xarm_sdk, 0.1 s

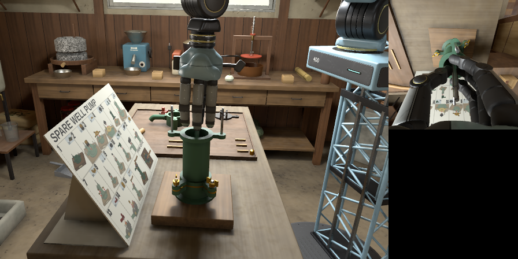R 684 261 1118, 3 2 -100, 31 95 3, 7, tips 0 -13 175, 30 -1 175, 0 17 178, -30 3 176. Base. Camera 859 985 1392, -21 -90 -37, -98 21 2
arm.set_servo_cartesian([683.7, 260.7, 1118.1, 178.2, 1.3, 162.0])
arm.set_gripper_position(37)
arm.move_thumb(0.0, -13.1, 175.5)
arm.move_index(30.3, -1.3, 175.2)
arm.move_middle(0.0, 17.0, 178.2)
arm.move_ring(-30.3, 2.7, 175.6)
base.move(0.0, 0.0, 0.0)

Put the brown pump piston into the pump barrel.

arm.set_servo_cartesian([684.0, 261.0, 1116.6, 178.2, 1.4, 162.0])
arm.set_gripper_position(0)
arm.move_thumb(0.0, -5.8, 171.9)
arm.move_index(30.3, -1.4, 175.3)
arm.move_middle(0.0, 4.3, 172.6)
arm.move_ring(-30.3, 2.5, 175.6)
